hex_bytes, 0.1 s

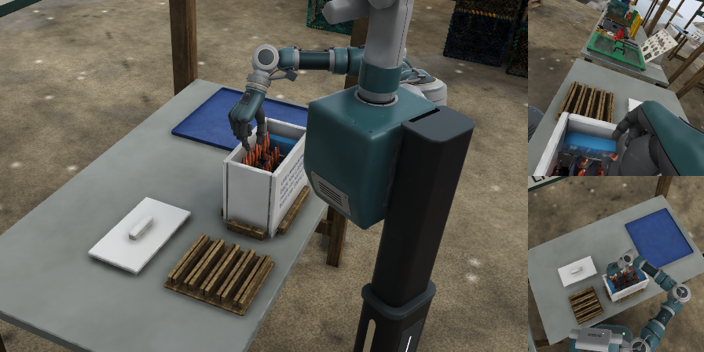R 4 810 1282, 17 97 -15, -64 -1 -77, 16, tips 15 25 124, 15 69 125, 6 43 74, -10 40 66, -22 39 59. Base. Camera 1063, 2 58 81, 100 -4 0

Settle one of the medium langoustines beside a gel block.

7F585E80F83483F726D3A800800800800800800800800800800800800800800800800800800
